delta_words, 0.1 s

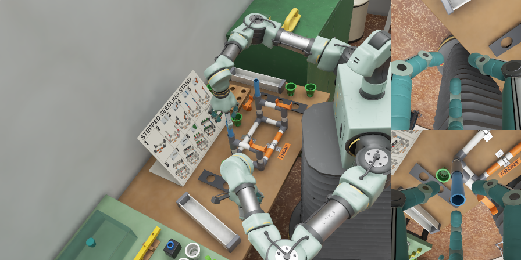R -93 1069 944, 0 100 0, 95 0 -30, 50, tips 0 -33 146, 29 16 147, -29 17 146. L -55 1129 598, 2 100 0, -72 1 69, 40, tips 0 28 146, 24 -14 147, -24 -14 147. Base. Camera 1329, -15 75 64, 98 20 0

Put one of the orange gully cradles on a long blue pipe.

R left 4 up 32 away 20 ccw 5 tipleft 1 open 1t500500500i500500500m500500500 L right 0 tipaway 0 close 1t500500500i500500500m500500500 B500500500
